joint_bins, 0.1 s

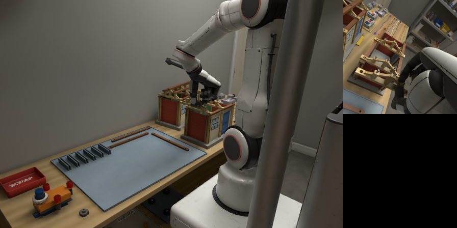R joints 22 -4 122 -63 68 79, 439 -285 226, 1 -2 -100, -9 -100 2, 0, tips 25 53 154, 27 79 157, 9 64 89, -15 60 80, -31 60 72. Torso joints 580. Base. Camera -208 623 616, 63 -69 -36, -73 -68 4

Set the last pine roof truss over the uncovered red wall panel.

139 131 119 129 125 117 1 128 128 128 128 128 128 128 128 128 128 128 128 128 128 128 128 128 128 128
